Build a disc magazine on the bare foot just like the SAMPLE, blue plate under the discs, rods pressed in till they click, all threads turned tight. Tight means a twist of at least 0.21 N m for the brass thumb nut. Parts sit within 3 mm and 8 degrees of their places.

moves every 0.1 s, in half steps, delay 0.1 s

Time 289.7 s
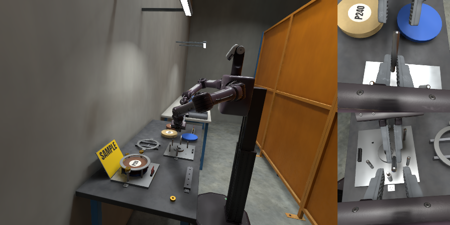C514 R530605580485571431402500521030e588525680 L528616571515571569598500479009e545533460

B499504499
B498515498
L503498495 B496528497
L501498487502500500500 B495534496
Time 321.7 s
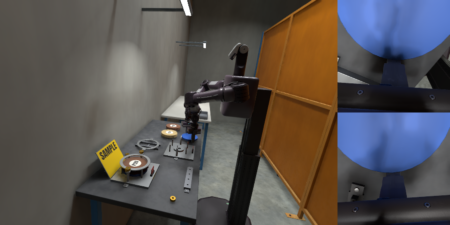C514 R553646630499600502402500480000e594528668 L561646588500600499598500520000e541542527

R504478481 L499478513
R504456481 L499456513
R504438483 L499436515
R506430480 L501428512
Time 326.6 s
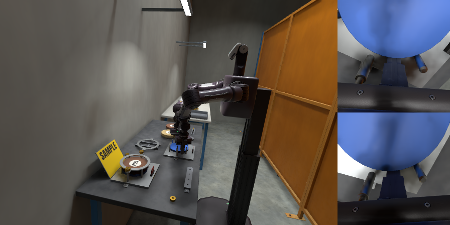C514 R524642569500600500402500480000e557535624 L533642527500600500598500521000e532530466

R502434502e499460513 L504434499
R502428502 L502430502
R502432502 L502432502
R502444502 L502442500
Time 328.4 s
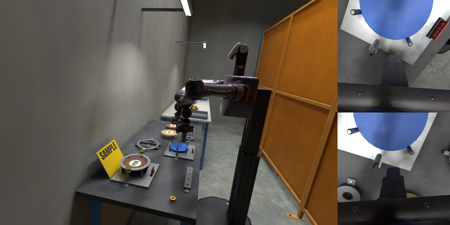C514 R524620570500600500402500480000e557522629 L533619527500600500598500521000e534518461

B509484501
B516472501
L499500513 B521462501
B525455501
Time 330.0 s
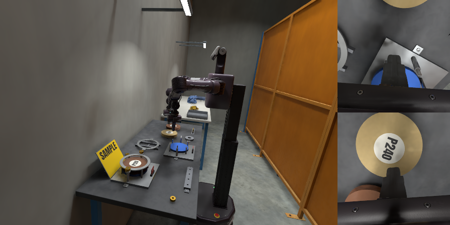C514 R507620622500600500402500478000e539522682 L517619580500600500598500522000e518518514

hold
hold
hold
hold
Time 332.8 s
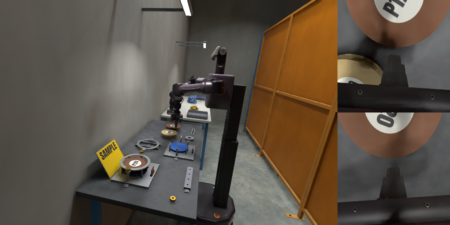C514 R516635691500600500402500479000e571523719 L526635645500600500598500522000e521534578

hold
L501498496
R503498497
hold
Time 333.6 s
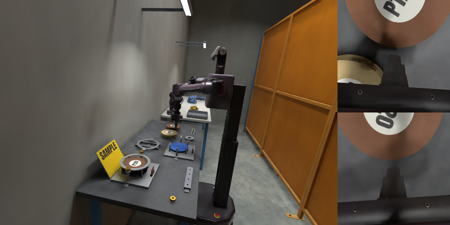C514 R516637690500600500402500479000e570524718 L526637645500600500598500521000e521535579

R501528496 L500526502
R505518493 L501518504
R504510489 L501510506
R505502487 L500502508
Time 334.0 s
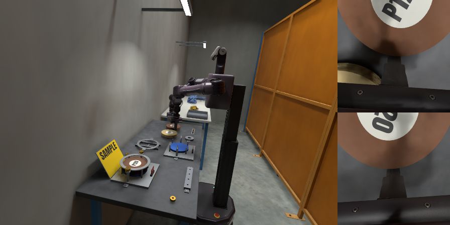C514 R516643690500600500402500479000e568527717 L525643646500600500598500521000e523538580

R505498485 L500498510
R503498485 L498498511e512516510
R502498481 L499498513
hold
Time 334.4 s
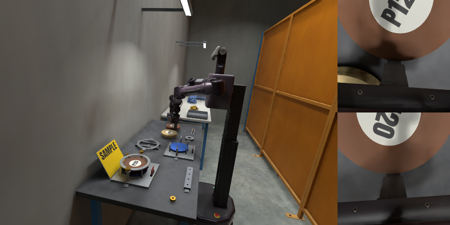C514 R517644689499600501402500479000e567527717 L525644647500600499598500521000e524540582

hold
R504476481 L501476512
R504452481 L501452512
R504436479 L501434512
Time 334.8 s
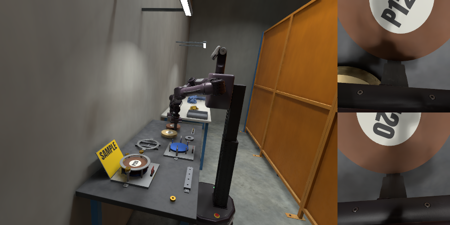C514 R517642689500600502402500479000e568526717 L525643647500600498598500521000e524540582

R505430476 L504426509
R506428468 L504424501
R505432456e500468498 L501430487e481462476
R506448429 L502446463e474450463
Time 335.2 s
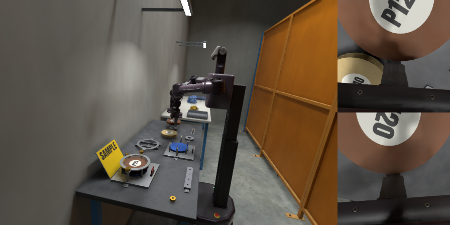C514 R517628687499600502402499479000e571520720 L525628646500600498598500521000e520533578

R506466403 L505464436e471456439
R509482388 L506480421
R508492384 L505490415
R512498383 L507494415
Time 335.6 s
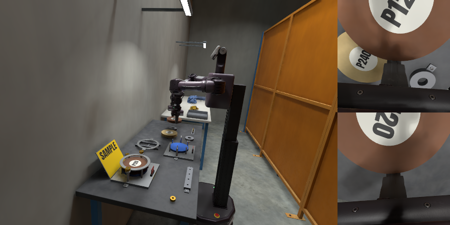C514 R517620672499600502402500479000e565516715 L526621631500600498598501521000e514525564

R510496383 L507494417
R511498385 L507494417e494490413
R510496383 L505494415e500488412
R510496383e446512430 L504494413e505486409
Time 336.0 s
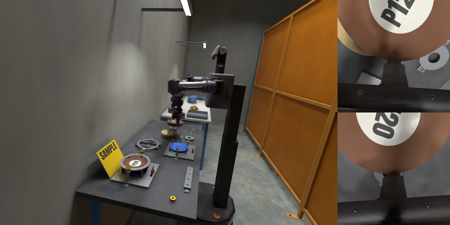C514 R519621651499600502402500479000e554519705 L527621609500600498598500521000e511524544

R510496381e447510425 L504494413
R510496383e453512424 L505494415
R512498383e459516421 L505496415
R510496383e461512412 L505496415
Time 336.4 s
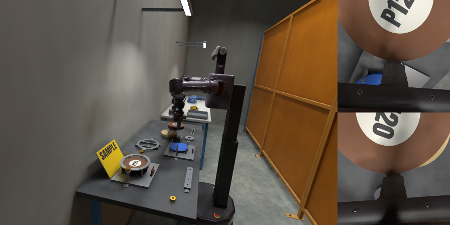C514 R520621629500600502402500479000e543521690 L528621587500600499598500521000e514522523

R511496385 L505494417
R512496385 L505494417
R512494385e477492399 L503494416
R513496387e485486399 L503496418
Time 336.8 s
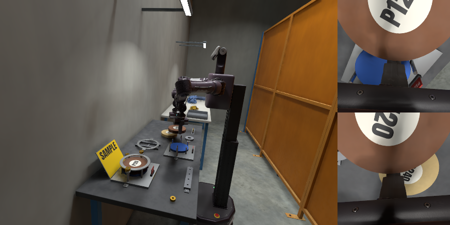C514 R521621607500600502402500479000e536524672 L530621565501600499598500521000e526520500

R512496393 L504494423
R512496412 L502494442
R511496434 L501496465
R508494460 L498496492
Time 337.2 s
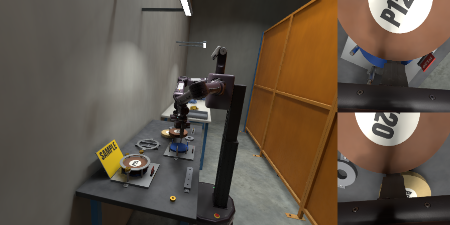C514 R522621587499600503402500479000e534523653 L531621546501600499598499521000e544520482

L498494509
R507496484
hold
hold
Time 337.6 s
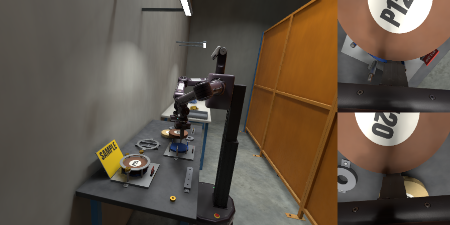C514 R522621585499600502402500479000e534524650 L531621543501600499598500521000e548521480

hold
B500501500
B499502499
B499504499
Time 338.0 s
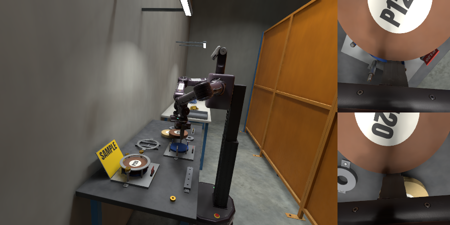C514 R522621584499600502402500479000e534524650 L531621543501600499598500521000e548521480

B498505499
B498506500
B497508499
B497509499
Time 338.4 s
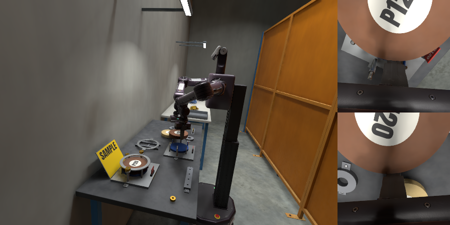C514 R522621582499600502402500479000e535524648 L531621541501600499598500521000e548521478

B497509499
B497509499
B497509499
B497509499
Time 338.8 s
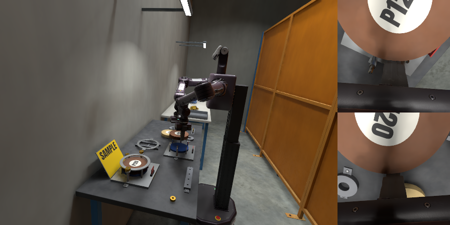C514 R523621578499600502402500480000e535524644 L531621537501600499598500521000e548521473

B497509499
B497508499
B497507499
B498506499
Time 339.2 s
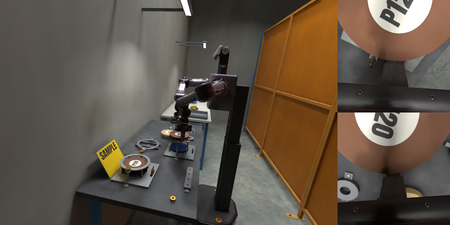C514 R523621574499600502402500480000e536524640 L532621533501600499598500520000e548521470

B499505499
B499504500
hold
B499501500
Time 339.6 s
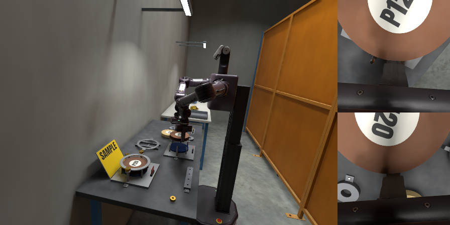C514 R523621572499600502402500480000e536524638 L532621531501600499598500520000e548521467

B499503499
B498505499
B498506499
L499496513 B498505500
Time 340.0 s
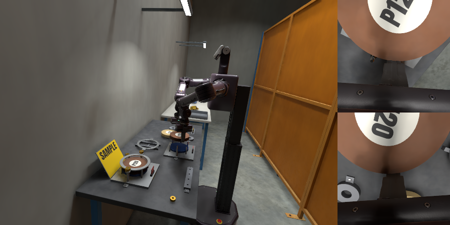C514 R523621571499600502402500480000e537524637 L532621530501600498598500520000e549521466

hold
hold
hold
hold
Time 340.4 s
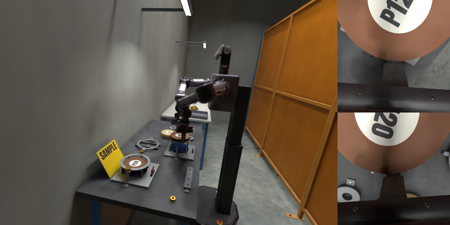C514 R524621569499600503402500480000e537524635 L532621528501600499598500520000e549521465

hold
hold
hold
hold
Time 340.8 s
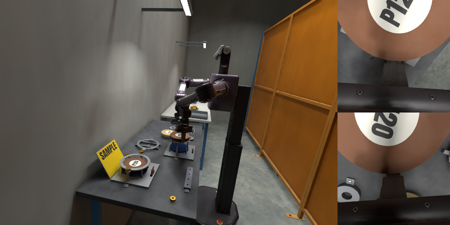C514 R524621570499600502402500480000e537524635 L532621528501600498598500520000e549521465

hold
R509498486 L498496517
R509510484 L497508515
R510522481 L499522515
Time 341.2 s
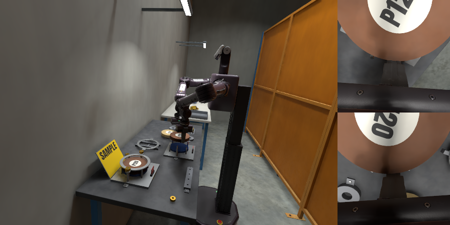C514 R524621570499600502402500480000e537524635 L532621528501600499598500520000e549521465

R510530481 L501530512
R508530482 L499530513
R511524483 L499522515
R509516484 L500516516e495516505
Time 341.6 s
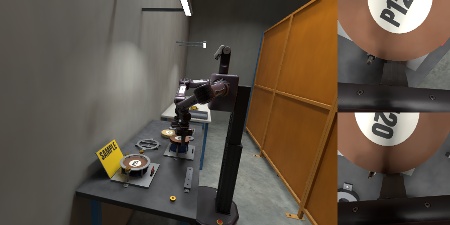C514 R524628569499600502402500480000e537528634 L532628528501600499598499520000e547523466

R509512486 L500512516
R509512484 L499510515
R509516484 L497514515
R509520484 L499518515
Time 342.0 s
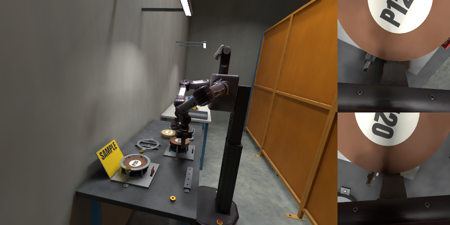C514 R524632569499600502402500480000e538530633 L533632528501600499598500520000e546525466

R509518486 L500518516
R511516485 L500516516
R511518485 L502516516
R511520485 L500516516
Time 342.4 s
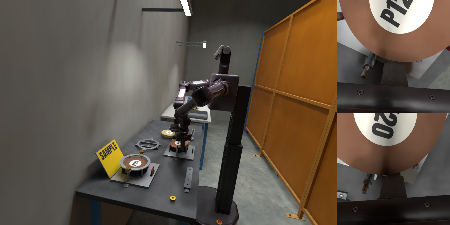C514 R524636569499600502402499480000e538532632 L532636528500600498598500520000e545526467

hold
R509498486 L500498516
L500496516
hold
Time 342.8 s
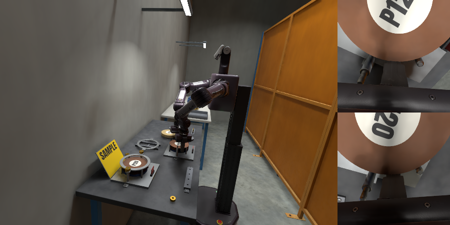C514 R524639569499600502402500480000e538534632 L532639528501600499598500520000e544528468

hold
R506496492 L499496506
R504492501 L502492500
R503476505 L503476497
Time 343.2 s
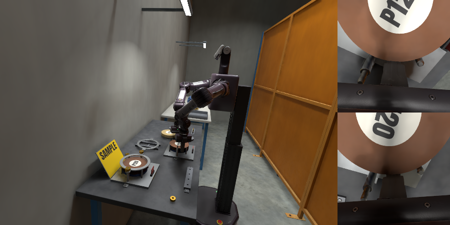C514 R524639569500600501402500480000e538534632 L532639527500600499598500520000e545527468

R502458508 L505458497
R501440506 L504440499
R500430502 L502430502
R502438502e497460505 L502438502
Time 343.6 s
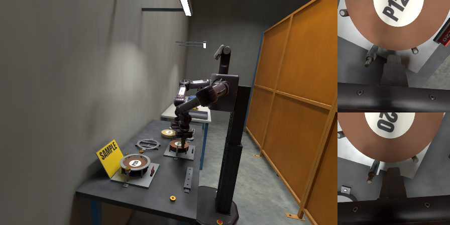C514 R524628570499600500402499480000e537530635 L533628527500600500598500520000e550525464

R502454502e499468504 L502454502
R502476502 L500476500
hold
L502498502
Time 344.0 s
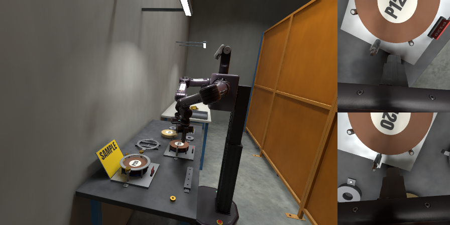C514 R524620570500600500402500480000e537523637 L533620527500600500598500520000e553522462

hold
hold
hold
R505500503 L503498503
R505500505 L503498505
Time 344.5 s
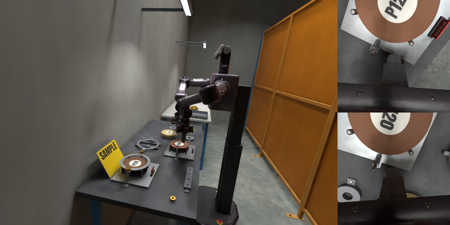C514 R524620570500600500402500480000e537523637 L533620527500600500598500520000e553522462

hold
hold
hold
B501503500
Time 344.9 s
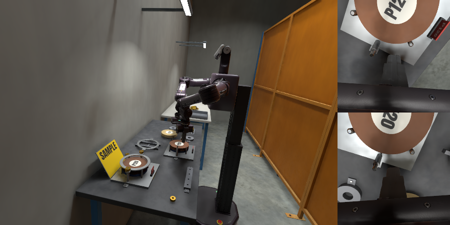C514 R524620570500600500402500480000e537523637 L533620527500600500598500520000e553522463

B503510500
B507520500
B510531501
B513540501
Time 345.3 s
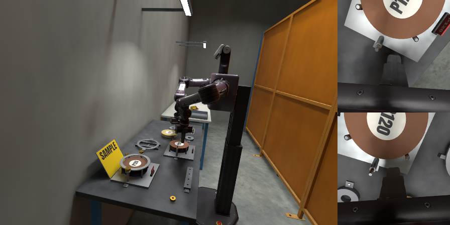C514 R522620566499600500402499480000e535523633 L530620523500600500598500520000e550522459

B514545501
B515547501
B515547501
B514544501
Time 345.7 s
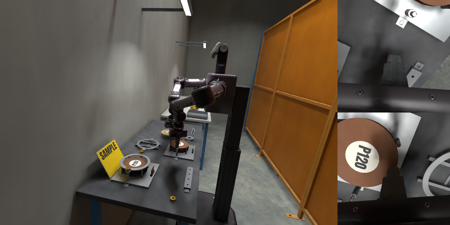C514 R510620545500600501402500479000e524523615 L519620502500600500598500520000e541522441

B513539501
B510532501
B507522500
B504512500
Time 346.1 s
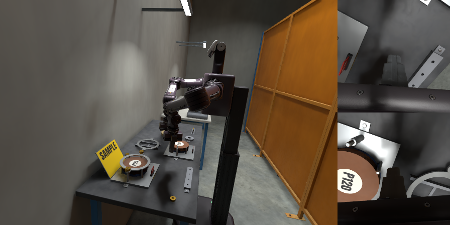C514 R502620531500600501402500479000e515523600 L510620488500600500598500520000e531522425

hold
hold
hold
hold
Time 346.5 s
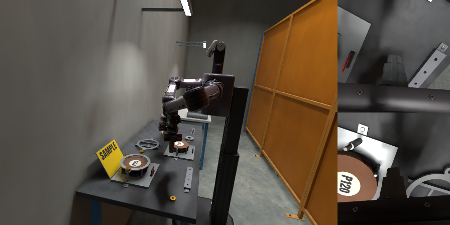C514 R501620530500600500402500479000e513523597 L510620487500600500598500520000e529522422

hold
hold
hold
hold
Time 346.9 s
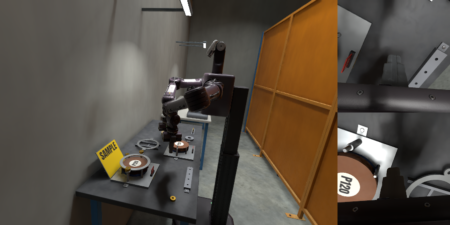C514 R501620529500600501402500479000e513523596 L510620486500600500598500520000e530522422

hold
R493500522500504500540 L489502517500504500540
R481504543500510500540 L474508530500508500540
R468506568500514500540 L455514549500510500540
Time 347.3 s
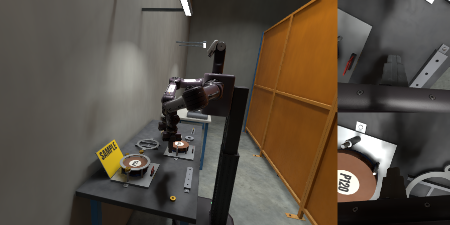C514 R500620532500600501402500482000e513523598 L508621488500600500598500518000e528522423

R460508589500518500540 L444518563500514500540
R456508598498520500540 L440520570500516500527
R458508597498520500536 L438520573500516500500
R458508597500520500500 L440520570500516502500e435504580
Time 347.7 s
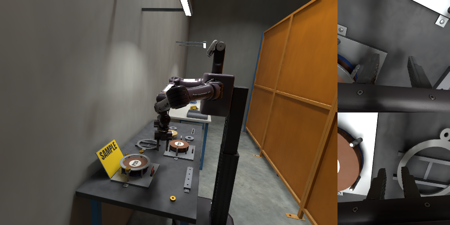C514 R490623552500600500400500496031e514523613 L495625502501600500600499508046e512524435

R457508595502520500500 L440520570500516502500e442506582
R455508596500520500500e514494544 L436520571500516502500
R455510594500520500500 L436522571500518500500
R460516587500518502500 L436520571500518502500
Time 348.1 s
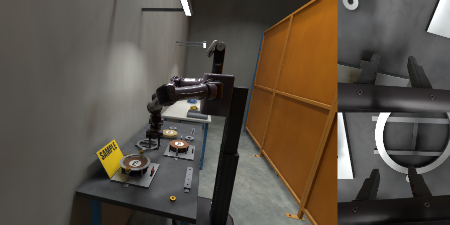C514 R480625573500600500401500511046e518523625 L480630518500600500600500495046e499526453

R469528572500516500500 L438520571500516502500
R482540549500510500500 L441518566500514502500
R493550524 L447518559500514502500
R498548509 L467524538500510500500
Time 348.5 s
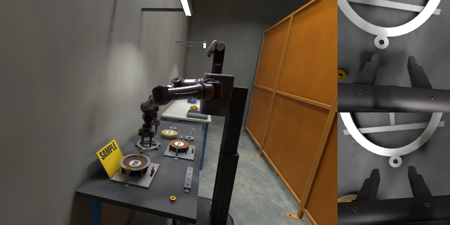C514 R473633586500600500402500521046e521526631 L466635533500600500598500482046e492529472

R500540502 L485526518
R503522497 L497516505500502502500
L502504500
hold
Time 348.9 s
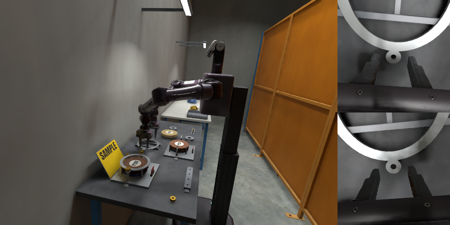C514 R473640587500600500402500521046e520531629 L462640537500600500598500479046e491533480

hold
hold
hold
L502498498
R502498500 L501498496
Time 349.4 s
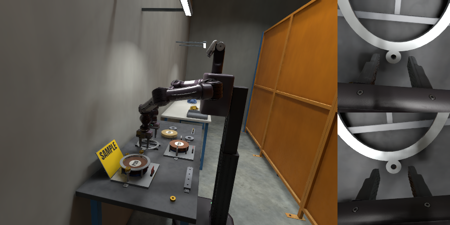C514 R473640587500600500402500521046e520531629 L462640537500600500598500479046e491533480

L502498498
R502498500
hold
hold
R502506498 L502506500
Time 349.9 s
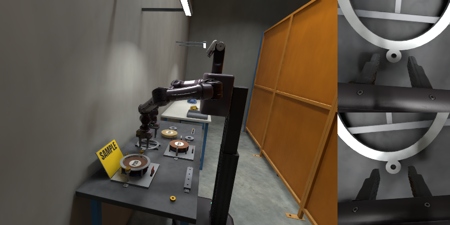C514 R472640587500600500402500521046e520531629 L462640537500600500598500479046e491533480

R502514498 L502514500
R503518497 L502518498
R503518497 L502516498
R502516500 L504514499
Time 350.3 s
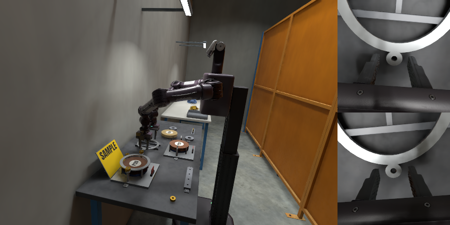C514 R472643586500600500402500521046e520533627 L462643537500600500598500479046e491534481

R502512500 L504512499
R502506502 L502506500
hold
hold
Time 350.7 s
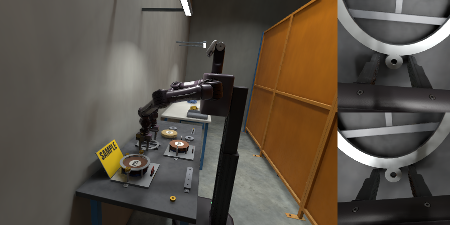C514 R472646586500600500402500521046e520535626 L462645537500600500598500479046e492536481

R504498499500502500460 L504498499500500500460
R502498500500502500460 L504498499500500500460
R502498500500500500460 L502498500500500500460
Le498496511
